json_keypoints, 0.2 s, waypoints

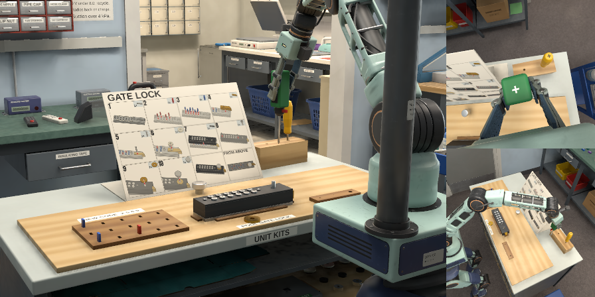R 706 -182 1121, 39 8 -92, 14 -99 -2, 41. Base. Camera -841 912 1395, 84 -49 -23, -50 -86 0
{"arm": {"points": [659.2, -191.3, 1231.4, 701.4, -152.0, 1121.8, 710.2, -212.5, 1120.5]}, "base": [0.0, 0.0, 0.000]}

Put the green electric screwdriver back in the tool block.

{"arm": {"points": [698.8, -193.2, 1230.0, 745.0, -162.1, 1120.6, 748.8, -213.4, 1119.7]}, "base": [-0.1, 0.2, 0.000]}
